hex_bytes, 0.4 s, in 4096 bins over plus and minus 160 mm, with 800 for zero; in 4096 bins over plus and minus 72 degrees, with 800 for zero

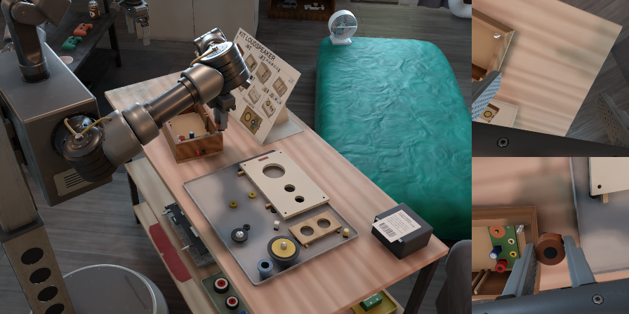R -43 933 1300, 0 100 0, 52 0 -85, 31. L -346 789 1635, 0 100 0, -58 0 81, 110. Base. Camera 1892, 0 64 77, 100 -1 0

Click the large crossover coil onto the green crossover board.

7FD7F27FE800800800FFF80580D801800800800000800800899
